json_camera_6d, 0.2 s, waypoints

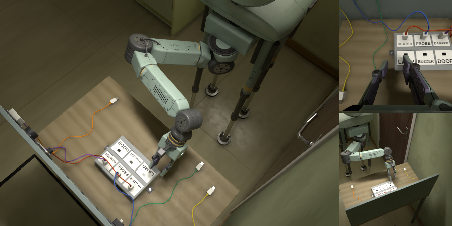R -37 200 1177, -40 72 57, -72 -63 29, 36. Camera 1250, 3 -44 -90
{"arm": {"position": [-0.037, 0.200, 1.177], "rotation": [-0.571, 0.290, -0.768, -0.715, -0.635, 0.292], "gripper": 0.036}}

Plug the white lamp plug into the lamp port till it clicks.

{"arm": {"position": [-0.003, 0.211, 1.171], "rotation": [-0.628, 0.398, -0.669, -0.715, -0.636, 0.292], "gripper": 0.036}}
